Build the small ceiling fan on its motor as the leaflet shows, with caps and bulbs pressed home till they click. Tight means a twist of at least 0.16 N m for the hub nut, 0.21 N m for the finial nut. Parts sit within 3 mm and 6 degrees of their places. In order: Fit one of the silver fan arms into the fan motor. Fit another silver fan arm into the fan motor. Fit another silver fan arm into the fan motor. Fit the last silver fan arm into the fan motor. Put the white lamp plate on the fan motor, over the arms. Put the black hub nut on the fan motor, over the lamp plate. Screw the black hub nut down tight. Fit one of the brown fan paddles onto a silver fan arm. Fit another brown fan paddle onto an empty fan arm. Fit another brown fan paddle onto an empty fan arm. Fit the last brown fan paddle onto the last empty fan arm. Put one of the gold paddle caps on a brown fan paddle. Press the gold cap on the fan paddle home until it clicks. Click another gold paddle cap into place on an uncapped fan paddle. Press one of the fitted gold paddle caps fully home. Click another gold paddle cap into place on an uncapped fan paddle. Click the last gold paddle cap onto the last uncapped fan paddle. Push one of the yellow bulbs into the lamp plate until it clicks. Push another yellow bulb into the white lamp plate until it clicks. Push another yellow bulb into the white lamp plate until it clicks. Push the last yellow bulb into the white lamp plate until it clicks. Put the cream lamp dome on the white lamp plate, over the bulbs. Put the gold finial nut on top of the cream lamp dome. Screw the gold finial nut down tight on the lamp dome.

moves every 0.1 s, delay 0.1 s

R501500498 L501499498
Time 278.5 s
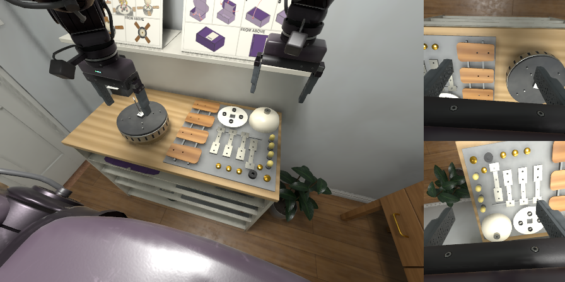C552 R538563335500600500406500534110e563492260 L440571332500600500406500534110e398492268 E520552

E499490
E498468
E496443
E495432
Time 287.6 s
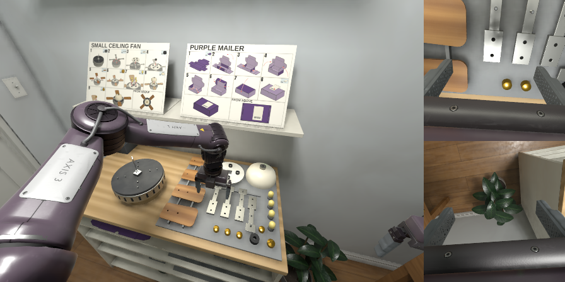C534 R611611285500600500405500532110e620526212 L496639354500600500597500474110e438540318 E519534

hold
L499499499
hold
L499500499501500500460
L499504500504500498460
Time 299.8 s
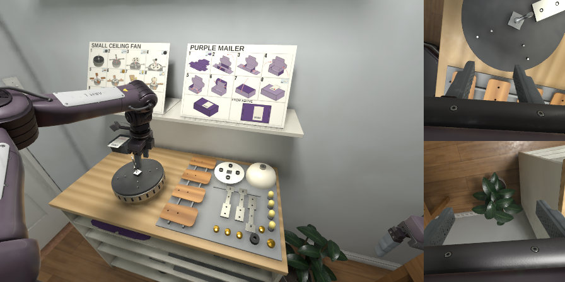C534 R611611285500600500405500532110e620526213 L428612370482598502507499600051e407528304 E519534

L558524474500481494500
L558525475500482494500
L559525477500482494500e519510513
L560525479501481494500e523510514
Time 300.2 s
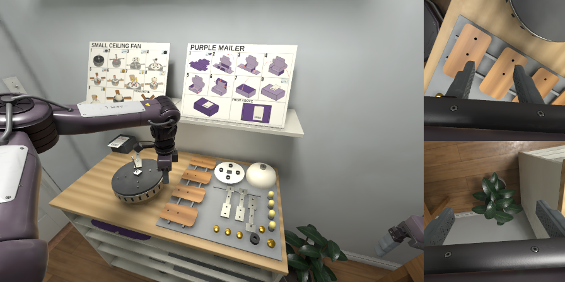C534 R611610285500600500405500532110e620526212 L450621360489599498481500598051e411533308 E519534

L560524482502481494500e525514515
L561523485502480494500e528516515
L561523487502479495500e534517515
L561522490503479495500e539519514
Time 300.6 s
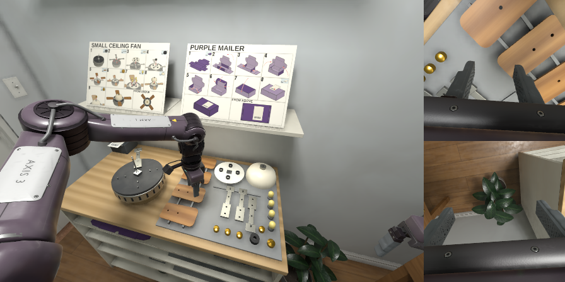C534 R611610285500600500405500532110e620526212 L480633352498600499450500586051e421538314 E519534

L561521494504479495500e540518511
L561520496504478495500e546520509
L562519499504477495500e549520505
L561518502505476496500
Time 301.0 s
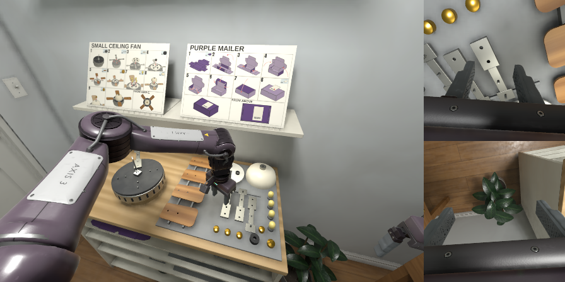C534 R611611285500600500405500532110e620526212 L508643350504600505424500565051e439546319 E519534

L559517505505477497500
L555514508505478497500
L546512508505481497500
L531507506504487498500
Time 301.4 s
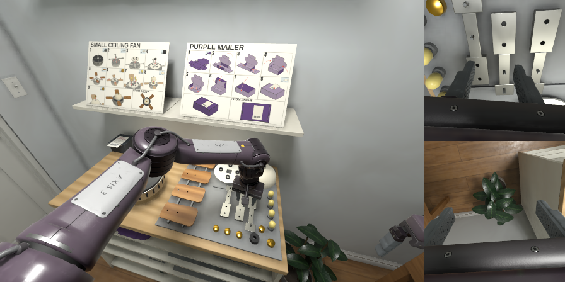C534 R611610285500600500405500532110e619526212 L534649353505599513407500536051e463555317 E519534

L516503504502492499500
L505500503
hold
hold
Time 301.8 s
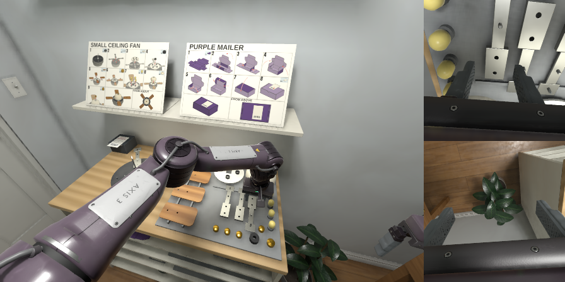C534 R611610285500600500405500532110e619526212 L541651355504599516403500526051e474559313 E519534

hold
hold
hold
L497500499
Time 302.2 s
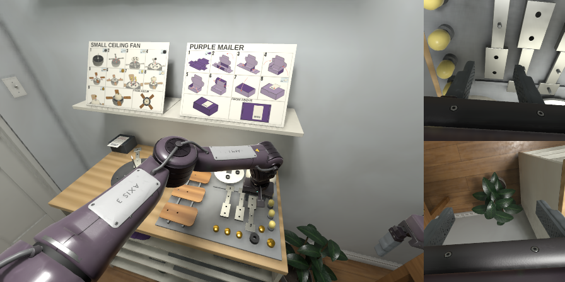C534 R611610285500600500405500532110e619526212 L541651355504599516403500526051e474559313 E519534

L496500500
hold
hold
hold
L499505500501500500494
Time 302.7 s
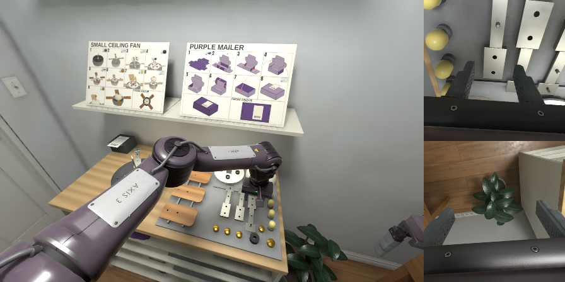C534 R611610285500600500405500532110e619526212 L540651355505599516403500526051e473559314 E519534

L499512502
L499518503
L499520503e514512493
L499519501
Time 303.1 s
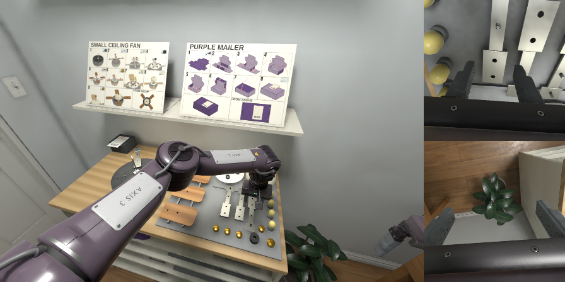C534 R611610285500600500405500532110e619526212 L540656356504598517403500526047e475562313 E519534

L499514499
L498508498
hold
hold
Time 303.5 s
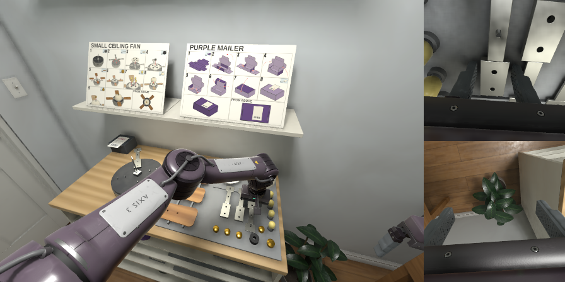C534 R611611285500600500405500532110e619526212 L540664357504598517403500526045e478566311 E519534

L498499498500500500460
L498499499500500500460
L498499499500500500460
hold
L499499498500500499460
hold
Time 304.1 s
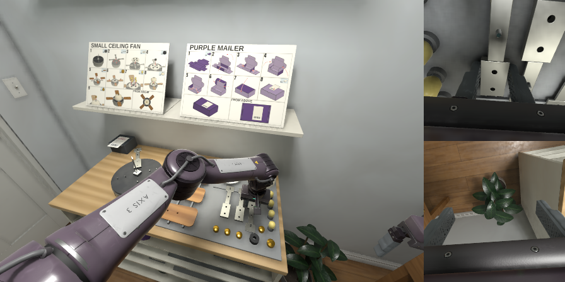C534 R611611285500600500405500532110e619526212 L540664357504598517403500526036e478566311 E519534

hold
L498499499
hold
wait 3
L498493499
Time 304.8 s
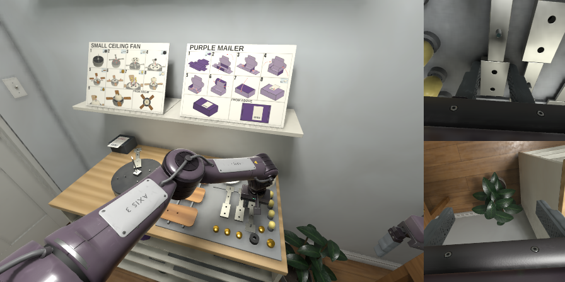C534 R611611285500600500405500532110e619526212 L541664357505598517403500526035e477566311 E519534

L498487499
L498483499
L497482499
L496481499
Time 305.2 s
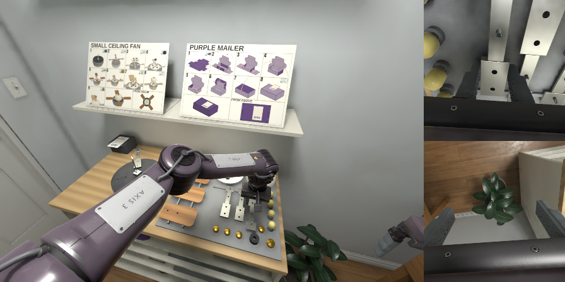C534 R611611285500600500405500532110e619526212 L540658357505598517403500526035e476563312 E519534

L493478500500501500500
L484473501500503500500
L474467502500505500500e471477512
L459467503501508500500e458473512
